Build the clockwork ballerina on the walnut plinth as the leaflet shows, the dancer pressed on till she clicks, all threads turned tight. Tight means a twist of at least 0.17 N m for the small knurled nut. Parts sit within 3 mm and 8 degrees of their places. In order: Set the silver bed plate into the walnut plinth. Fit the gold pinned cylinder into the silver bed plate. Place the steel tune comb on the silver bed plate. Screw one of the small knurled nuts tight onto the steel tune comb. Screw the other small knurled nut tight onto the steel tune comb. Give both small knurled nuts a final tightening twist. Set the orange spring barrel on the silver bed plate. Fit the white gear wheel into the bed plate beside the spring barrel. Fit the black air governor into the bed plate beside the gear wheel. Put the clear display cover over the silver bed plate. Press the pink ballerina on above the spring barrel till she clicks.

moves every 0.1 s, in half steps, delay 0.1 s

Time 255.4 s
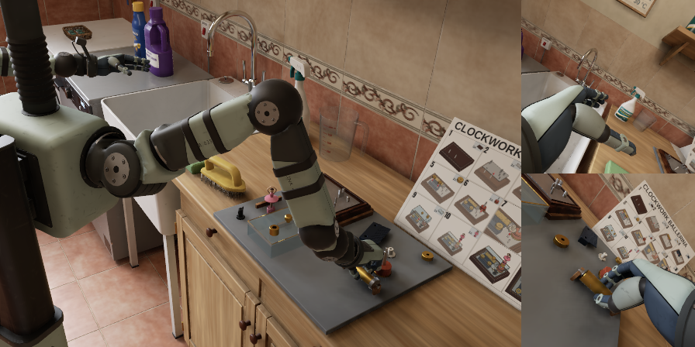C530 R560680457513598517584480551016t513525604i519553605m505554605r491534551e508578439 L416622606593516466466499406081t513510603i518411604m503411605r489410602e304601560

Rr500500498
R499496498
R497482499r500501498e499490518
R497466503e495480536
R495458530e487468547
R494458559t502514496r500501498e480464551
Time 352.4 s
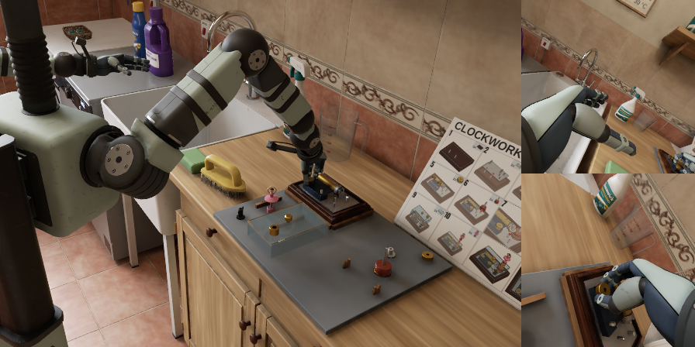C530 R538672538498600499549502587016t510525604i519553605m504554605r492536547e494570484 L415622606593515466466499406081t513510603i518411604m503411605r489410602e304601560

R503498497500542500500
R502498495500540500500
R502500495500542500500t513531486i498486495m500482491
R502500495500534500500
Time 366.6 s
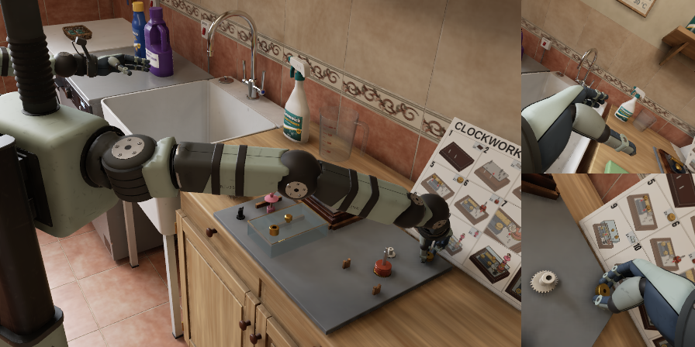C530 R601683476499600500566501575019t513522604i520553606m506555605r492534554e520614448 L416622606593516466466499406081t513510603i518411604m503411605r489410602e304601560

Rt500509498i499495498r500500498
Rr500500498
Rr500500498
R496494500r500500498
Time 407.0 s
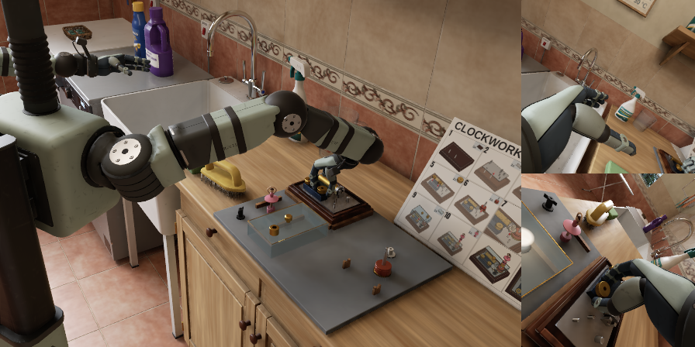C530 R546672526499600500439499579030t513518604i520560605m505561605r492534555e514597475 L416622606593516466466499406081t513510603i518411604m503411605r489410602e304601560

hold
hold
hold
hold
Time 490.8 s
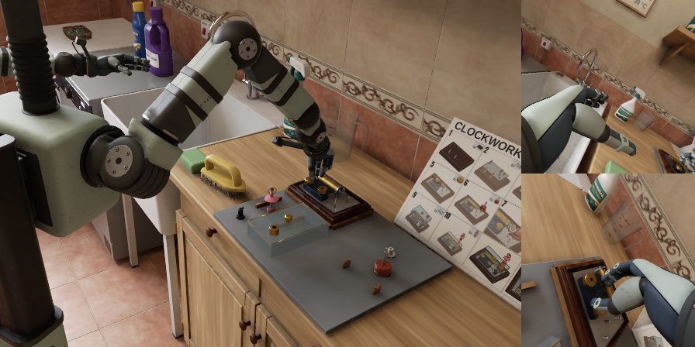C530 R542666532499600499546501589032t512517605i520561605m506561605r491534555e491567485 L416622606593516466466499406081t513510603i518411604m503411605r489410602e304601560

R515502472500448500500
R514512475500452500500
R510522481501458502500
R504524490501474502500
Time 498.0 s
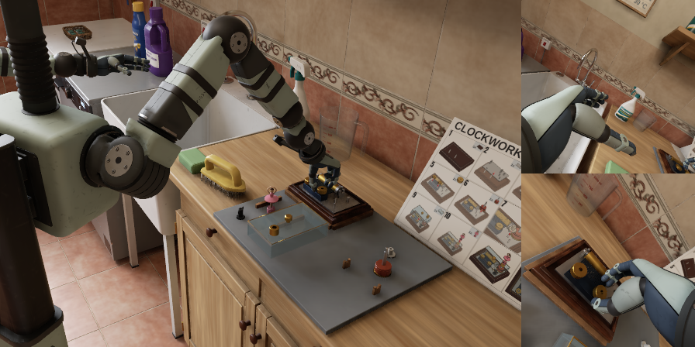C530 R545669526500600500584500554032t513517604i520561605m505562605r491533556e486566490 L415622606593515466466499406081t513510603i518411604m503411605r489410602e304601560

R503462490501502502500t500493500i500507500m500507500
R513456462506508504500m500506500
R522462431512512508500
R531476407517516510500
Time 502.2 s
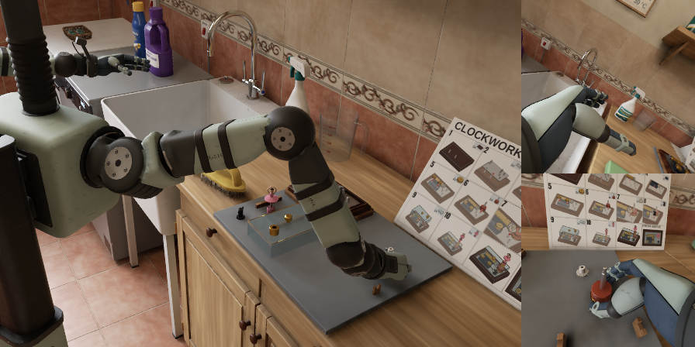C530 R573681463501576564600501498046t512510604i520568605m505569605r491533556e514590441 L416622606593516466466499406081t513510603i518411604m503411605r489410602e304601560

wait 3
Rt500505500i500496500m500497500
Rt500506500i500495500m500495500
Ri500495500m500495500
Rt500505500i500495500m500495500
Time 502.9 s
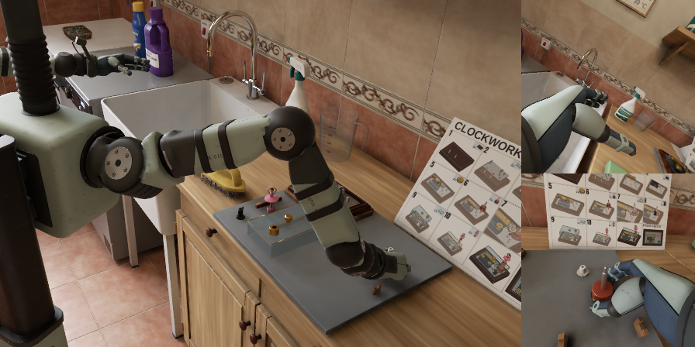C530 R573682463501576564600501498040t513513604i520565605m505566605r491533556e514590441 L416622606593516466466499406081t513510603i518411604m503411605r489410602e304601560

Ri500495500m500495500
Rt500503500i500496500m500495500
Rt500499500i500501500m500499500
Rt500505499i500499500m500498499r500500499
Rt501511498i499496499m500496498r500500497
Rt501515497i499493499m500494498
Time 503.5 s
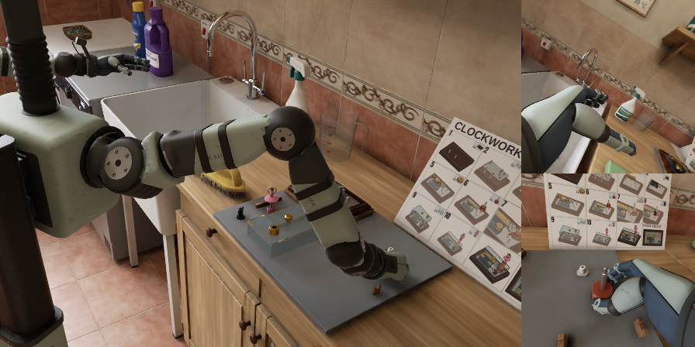C530 R573682463501576564600501498031t513517604i520561605m505561605r491533555e514590441 L416622606593516466466499406081t513510603i518411604m503411605r489410602e304601560

Rt501513497
Rt501513497i499493499m500493498r500500498
Rr500500498
Rr500500498
Rr500500498
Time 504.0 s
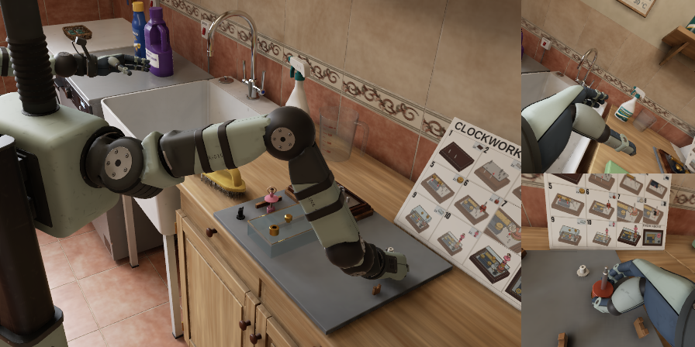C530 R573682463501576564600501498029t513519604i520560605m505561605r491533551e514590441 L416622606593516466466499406081t513510603i518411604m503411605r489410602e304601560

hold
Rr500501498
hold
R498490501
R497476503500498500500r500501498
R494464522499492498500
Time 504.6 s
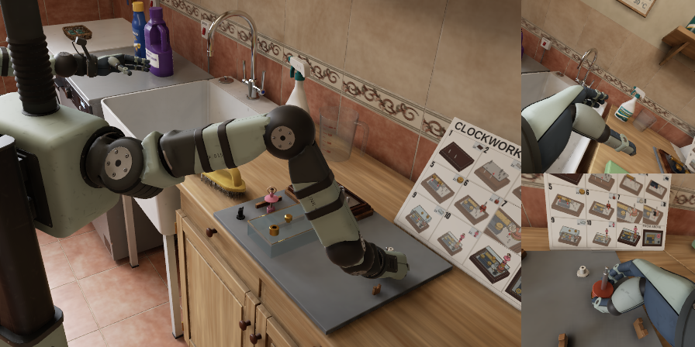C530 R573680464501576564600501498029t513519604i520560605m505561605r491534549e514590441 L416622606593516466466499406081t513510603i518411604m503411605r489410602e304601560

R490462549499484498500
R487464574500476500500
R486470592501470502500
R484474599500464500500
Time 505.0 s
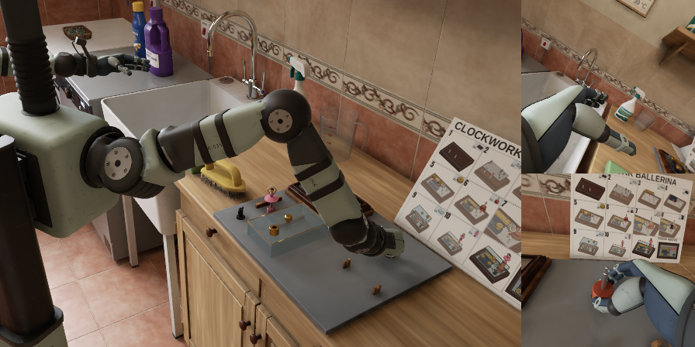C530 R571673476492577564599501511029t513519604i520560605m505561605r491535547e512585446 L416622606593516467466499406081t513510603i518411604m503411605r489410602e304601560

R482476600500462500500
R483476602500460500500
R483478602500460500500
R482478600500462500500
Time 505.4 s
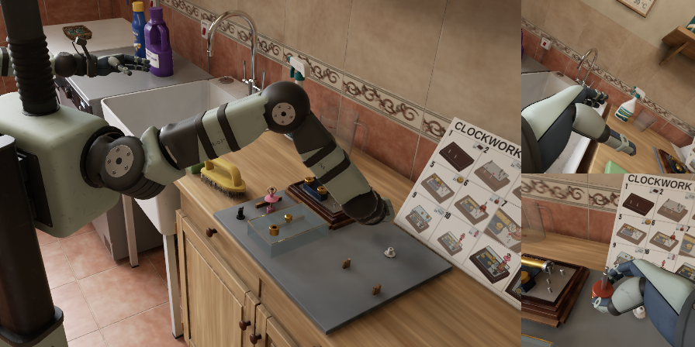C530 R567669497474577559592501539029t513519604i520560605m505561605r491535547e512584454 L416622606593516467466499406081t513510603i518411604m503411605r489410602e304601560

R485480595500468500500
R485484584502474499500
R486490571502480499500
R490500549500486500500
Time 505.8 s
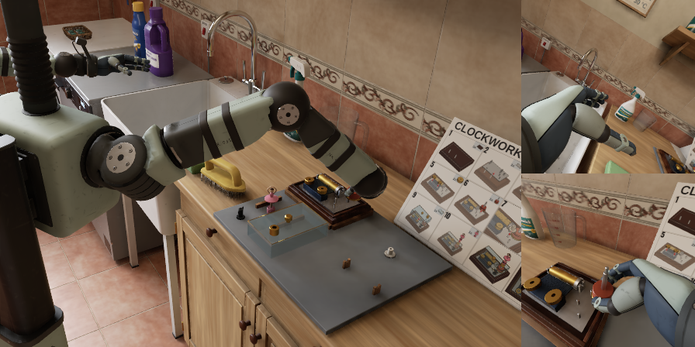C530 R563666517462576552581501558029t513519604i520560605m505561605r491535547e513587461 L416622606593516467466499406081t513510603i518411604m503411605r489410602e304601560

R495514526
R497516508500498500500
R498508501
R497500499502500499500
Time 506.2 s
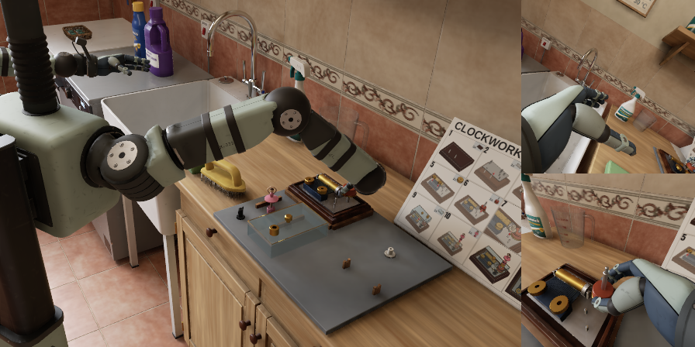C530 R562668522459576550578502562029t513519604i520560605m505561605r491535547e514591465 L416622606593516466466499406081t513510603i518411604m503411605r489410602e304601560

hold
hold
hold
R499506498497500499500
R499514498
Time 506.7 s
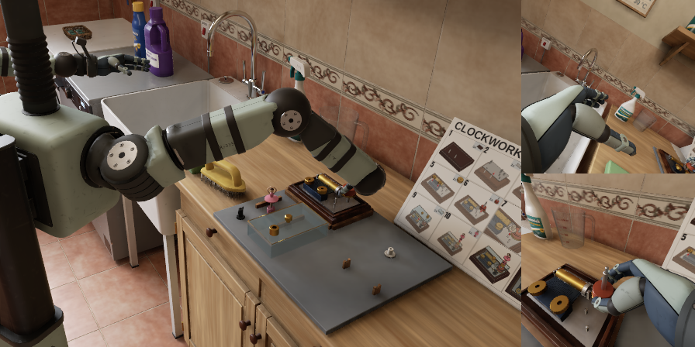C530 R562668522459576550578501562029t513519604i520560605m505561605r491535547e514591465 L416622606593516466466499406081t513510603i518411604m503411605r489410602e304601560

R499516498497500499500
R499514498
hold
hold
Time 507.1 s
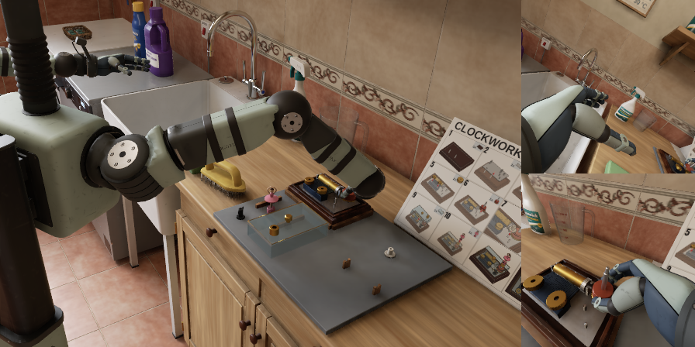C530 R562672522459577548578502562029t513519604i520560605m505561605r491535547e515593466 L416622606593516466466499406081t513510603i518411604m503411605r489410602e304601560

hold
hold
hold
R497504499
R497508499
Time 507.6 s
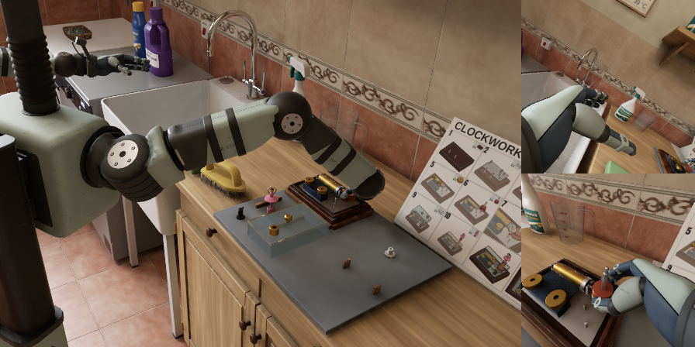C530 R562672522459577549578502562029t513519604i520560605m505561605r491535547e515593466 L416622606593516466466499406081t513510603i518411604m503411605r489410602e304601560

R499510498
R499508498
Rt500513497i500493498r500501500
hold
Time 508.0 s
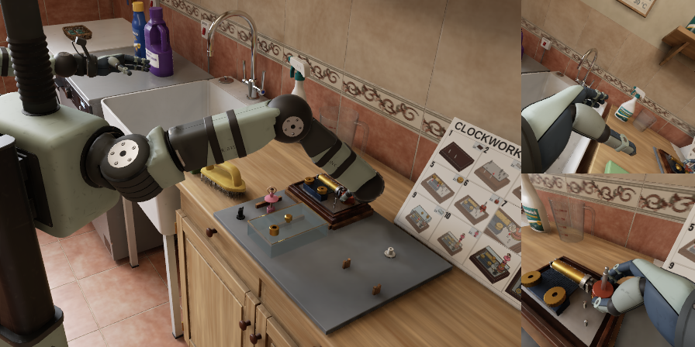C530 R562674522459577548578502562029t513519604i520560605m505560605r491535547e516595466 L416622606593516466466499406081t513510603i518411604m503411605r489410602e304601560

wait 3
Rt500507499i500497500m500497500
Rt500499500i499500500m500499500
Ri500501500m500501500
hold
Rt500499500i500501500m500501500
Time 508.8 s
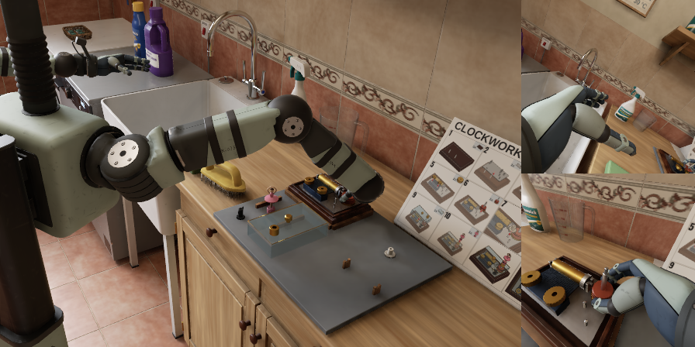C530 R563674522460577549578502562032t512517604i520561605m506561605r491536547e516595466 L416622606593516466466499406081t513510603i518411604m503411605r489410602e304601560

Ri500501500m500502500
Rt500496500i500504500m500504500
hold
Ri500504500r500499502
Rr500499504
Rm500501500r500499504
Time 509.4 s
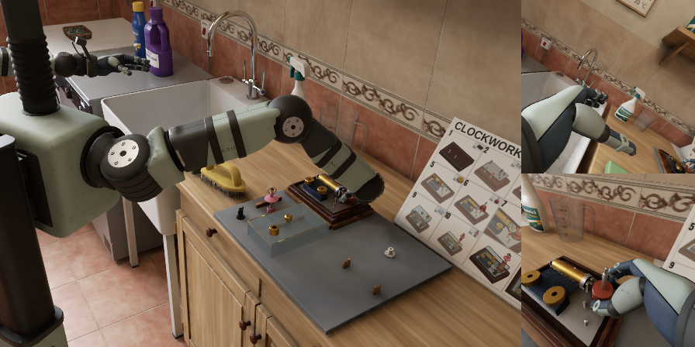C530 R563674522459577549578502562040t512513604i520565605m506566605r491536548e516595466 L416622606593516466466499406081t513510603i518411604m503411605r489410602e304601560

Rr500499505
Rr500499504
Rr500499504
hold
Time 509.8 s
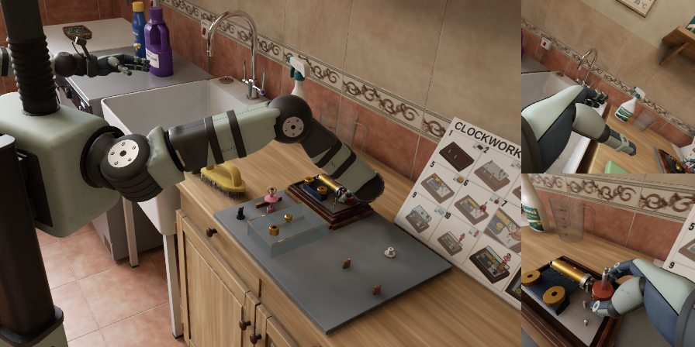C530 R563674522459577549578502562041t512513604i520566605m506566605r491534553e516595466 L416622606593516466466499406081t513510603i518411604m503411605r489410602e304601560

hold
R501492493
R508478484
R514466477
R517460474
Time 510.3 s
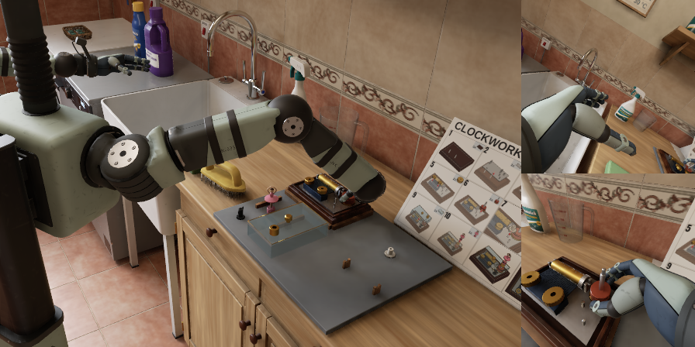C530 R564673521459577549578502562041t512513604i520566605m506567605r491534556e515594465 L416622606593516466466499406081t513510603i518411604m503411605r489410602e304601560

R515466479
R506482489
hold
R497498499
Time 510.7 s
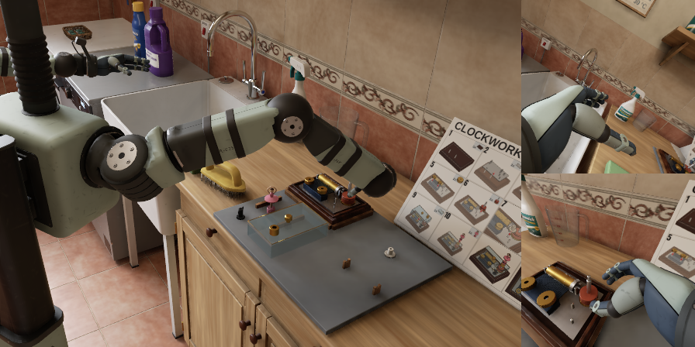C530 R567666517460577549578502562041t512513604i520566605m506567605r491534556e515592461 L416622606593516466466499406081t513510603i518411604m503411605r489410602e304601560

hold
hold
R503490481493512494500t501502500i500498500m500498500
R508484462487524490500t501505500i500495500m500495500
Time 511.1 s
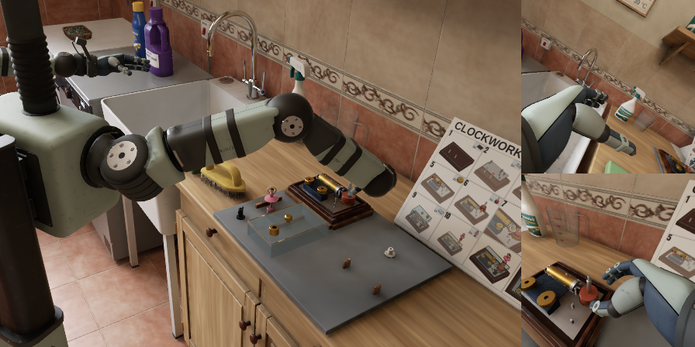C530 R567667517460578549579502562041t512513604i520566605m506566605r491534556e515592461 L416622606593516466466499406081t513510603i518411604m503411605r489410602e304601560

R510486451481534486500t501509500i500492500m500492500
R512496445477542486500t500504500i500495500m500495500
R514500445475544486500t500503500i500495500m500495500
R514504449474544489500t500503500i500496500m500496500
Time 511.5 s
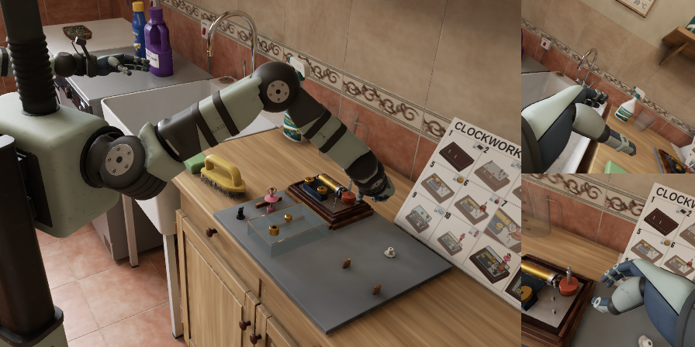C530 R570665506481588544592501538028t513519604i520559605m506560605r491534556e509579466 L415622606593516466466499406081t513510603i518411604m503411605r489410602e304601560

R513506452473544492500
R513508453471544492500t500504500
R513508453470544495500i499498499m500498499
R513508453471544499500t499500500i499500500m500499500
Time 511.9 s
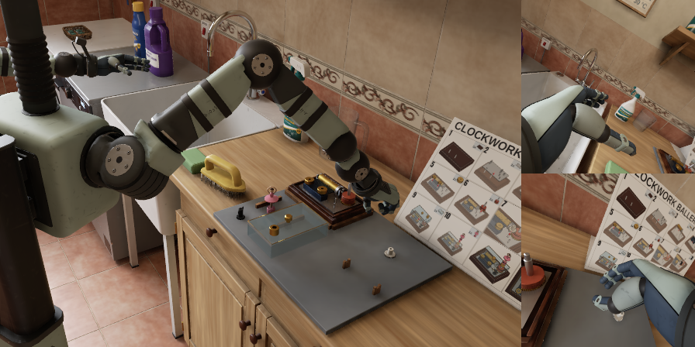C530 R574667495499596529600499507021t513522604i520555605m506556605r491534556e501573476 L416622606593516466466499406081t513510603i518411604m503411605r489410602e304601560

R515510453472544501500t500501500i500499500
R519512451472542501500t500506499i500497500m500497500r500500499
R519516451474538504500t500501500i500501500m500501500r501500500
R516518455478532505500t500499500m500501500
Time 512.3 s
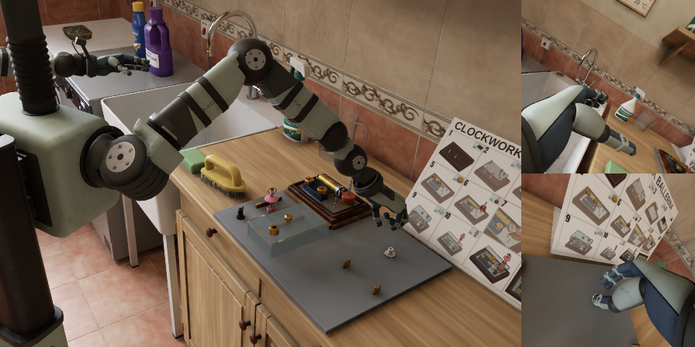C530 R578669484505600508597497476016t513525604i520553605m506554605r491534555e497575487 L415622606593516466466499406081t513510603i518411604m503411605r489410602e304601560

R509522468486522503500
R505524485
R500516494498502501500r499500500
hold
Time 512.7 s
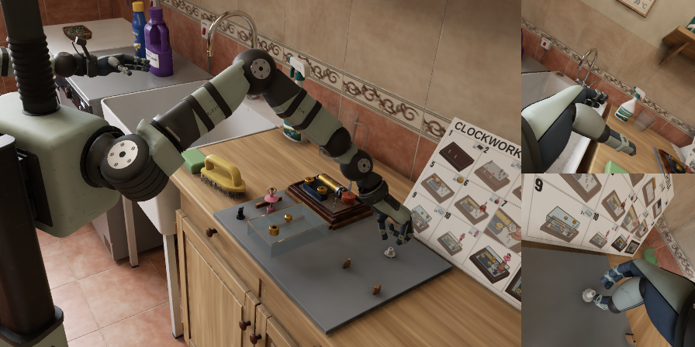C530 R580674479503600499593497463020t513523604i520556605m506556605r492534555e499582491 L416622606593516466466499406081t513510603i518411604m503411605r489410602e304601560

hold
hold
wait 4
R501500497
hold
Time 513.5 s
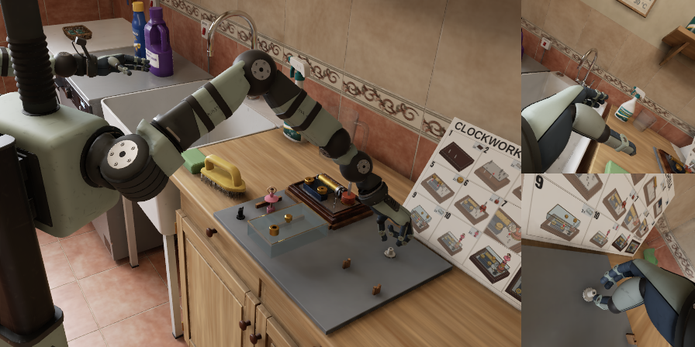C530 R580674479503600498593497464020t513523604i520556605m506556605r491534555e499582491 L415622606593516466466499406081t513510603i518411604m503411605r489410602e304601560

hold
hold
R499516498
R499534498
R501536497e512534513
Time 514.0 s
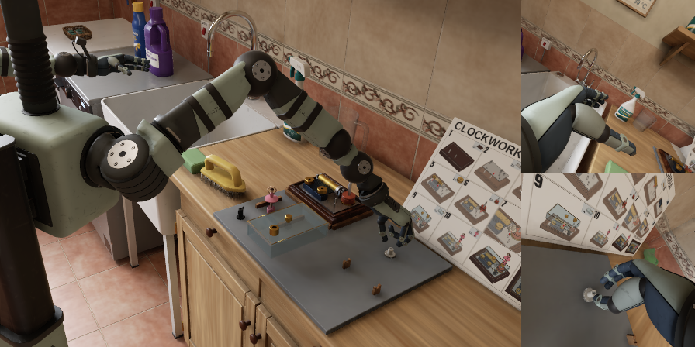C530 R580675479503600499593497464020t513523604i520556605m506556605r491534555e500583491 L415622606593516466466499406081t513510603i518411604m503411605r489410602e304601560

R501528497e506526510
R499514498
hold
hold
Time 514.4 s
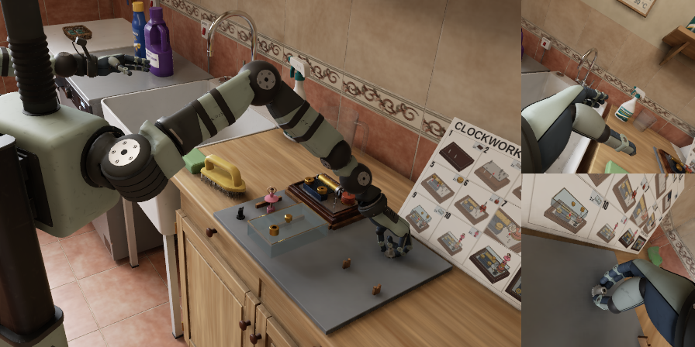C530 R581682479503600498593497464020t513523604i520556605m506556605r491534555e502588493 L416622606593516466466499406081t513510603i518411604m503411605r489410602e304601560

hold
hold
Rt500501500m500498500
Rt500504500i500496500m500495500
hold
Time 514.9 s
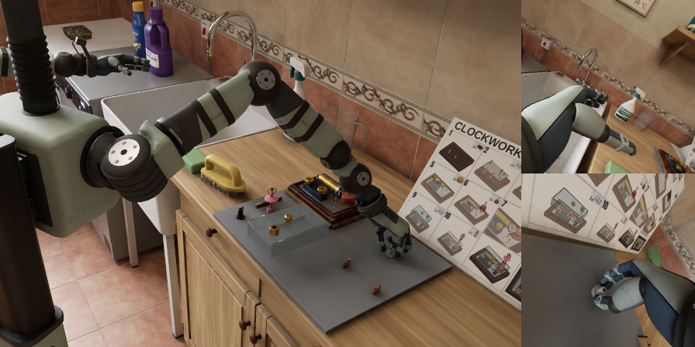C530 R581682478503600498593497464020t513523604i520556605m506555605r491534555e502588493 L416622606593516466466499406081t513510603i518411604m503411605r489410602e304601560

Rt500504500i500496500m500495500
Rt500504500i500496500m500495500
Ri500496500m500495500
Rt500504500i500496500m500495500
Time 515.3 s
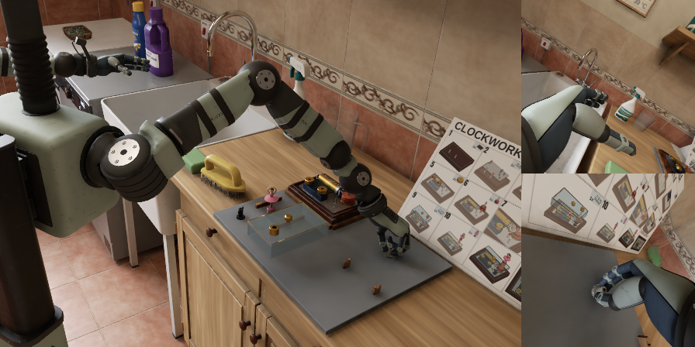C530 R581681478503600498593497464009t513528604i520551605m506549605r491534555e502588493 L415622606593516466466499406081t513510603i518411604m503411605r489410602e304601560

Rt500499500i500496500m499500500
Ri500496500
Ri500495500m500501499
Ri500495500
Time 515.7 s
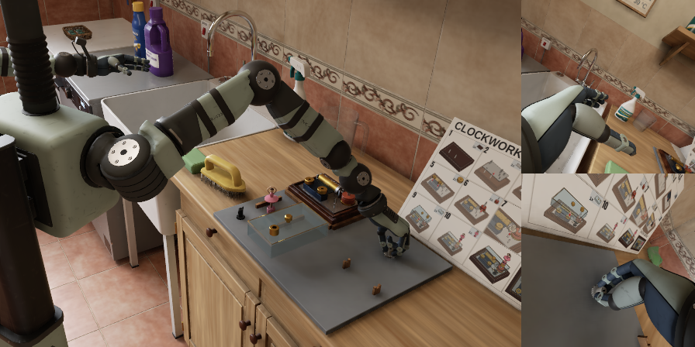C530 R581681478503600498593497464008t513527605i520547605m505548606r491534555e502588493 L415622606593516466466499406081t513510603i518411604m503411605r489410602e304601560

Rt500505499i500499499m500497499
Rt501508498i499499499m500496499r500500498
Rt501507498i499500499m500497499
Rt501507498i499498499r500500497
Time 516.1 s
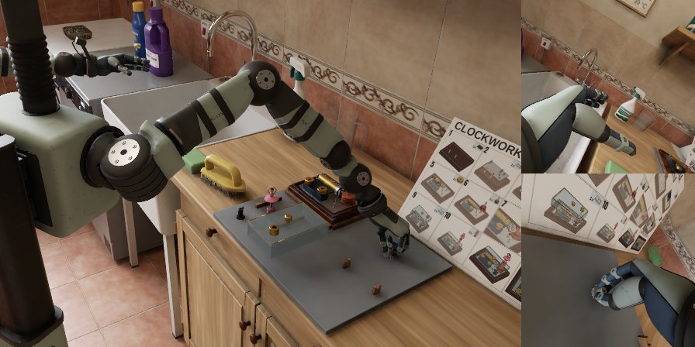C530 R581681478503600498593497464005t513528604i520546605m505547605r491534554e502588493 L415622606593516466466499406081t513510603i518411604m503411605r489410602e304601560

Ri499497498m500497498
Rt500507498i499496498m499496498r500500498
Rr500500498
Rr500500498
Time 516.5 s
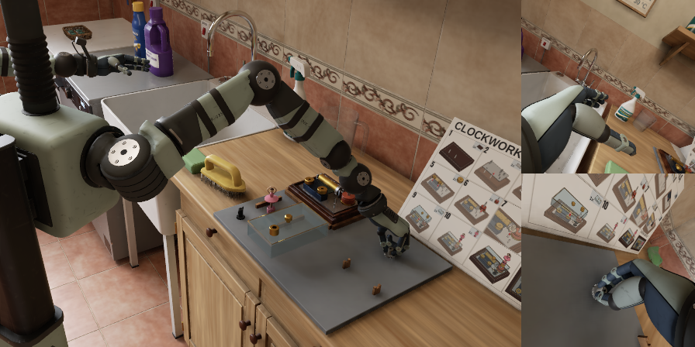C530 R581682478503600498593497464005t513529604i519546605m505547605r491534552e502588493 L415622606593516466466499406081t513510603i518411604m503411605r489410602e304601560

hold
R499496498500502500500r500501498
R498484501
R493468509500504500500
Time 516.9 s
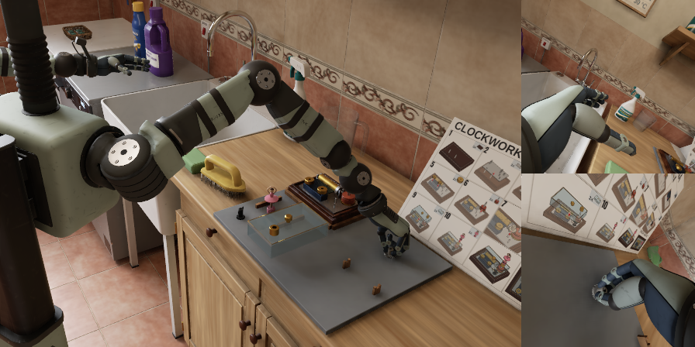C530 R581681478503600498593497463005t513529604i519546605m505547605r491534550e502588493 L416622606593516466466499406081t513510603i518411604m503411605r489410602e304601560

R480460530500514500500i500497499r500501498
R464460554500524500500
R453466575500534500500
R447470586500542500500
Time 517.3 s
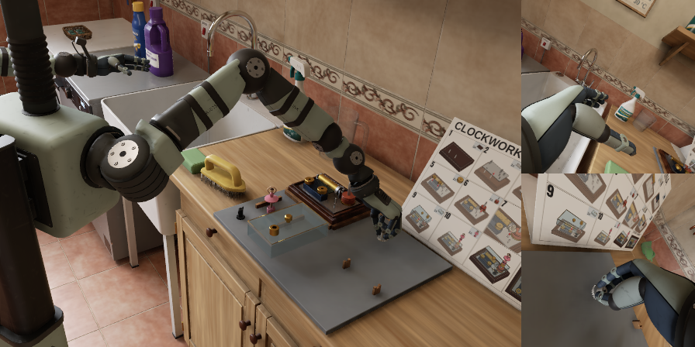C530 R576673487503600498587497451004t513529604i520546605m505547605r491535548e496583496 L416622606593516467466499406081t513510603i518411604m503411605r489410602e304601560

R444474590500548500500i499497499r500501500
R445476587500548500500t500508498i499496499
R447478582500544500500t500510497m500495498
R451480576500540500500
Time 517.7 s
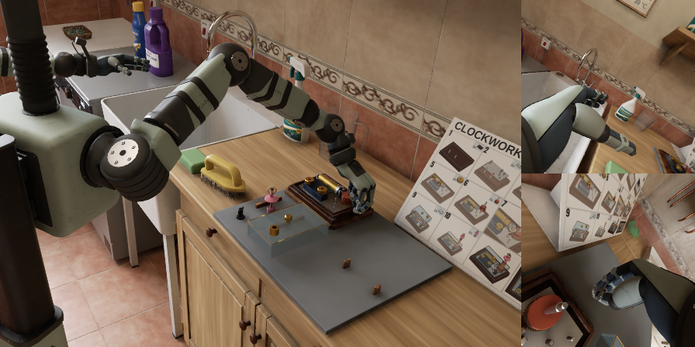C530 R564668506503600497566496425004t513529604i520545605m505547605r491536547e486583506 L415622606593515466466499406081t513510603i518411604m503411605r489410602e304601560

R456486567498532501500t500508497r500500499
R464494556499522503500t500509497
R478508535501512502500t500506498i499497498m500496498
R490518513
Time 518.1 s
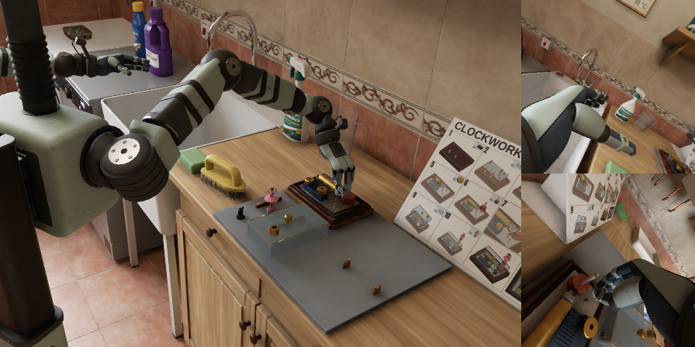C530 R555666520502600496549496413004t512530604i520545605m505547605r491536547e482588512 L415622606593515466466499406081t513510603i518411604m503411605r489410602e304601560

R498514501500502500500i499497499r500500501
hold
hold
hold
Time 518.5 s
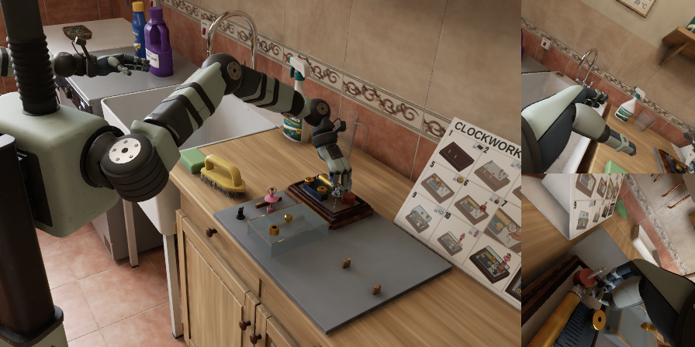C530 R555668521502600496547496412004t512529604i520546605m505547605r491536547e482591513 L415622606593515466466499406081t513510603i518411604m503411605r489410602e304601560

hold
R500508496506500500500
R500516496512498497500
R501516497
